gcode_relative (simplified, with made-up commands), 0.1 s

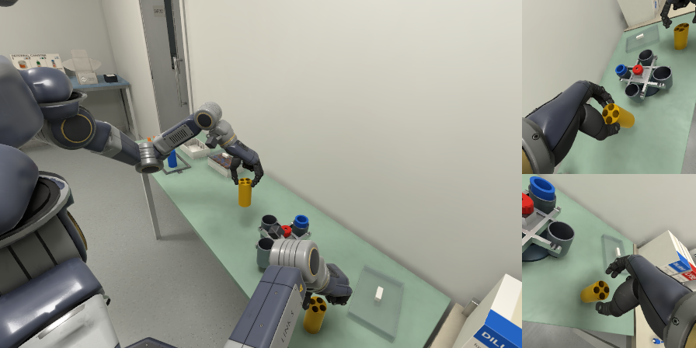R 526 -255 119, 0 1 -100, 100 -1 0, 62, tips 15 9 124, 24 85 125, 6 85 125, -10 40 66, -22 39 59. L 514 124 223, 0 0 -100, -86 51 0, 36, tips 15 -20 124, 24 -71 125, 6 -71 125, -10 -42 56, -22 -42 51. Base. Camera 212 -481 657, 44 74 -51, 88 -48 5

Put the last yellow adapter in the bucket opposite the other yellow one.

T1 G91 G1 X0.0 Y0.0 Z0.0 A0.0 B0.0 C0.0 S61.9
T2 G91 G1 X10.6 Y-20.1 Z-0.9 A0.0 B0.0 C0.0 S21.4
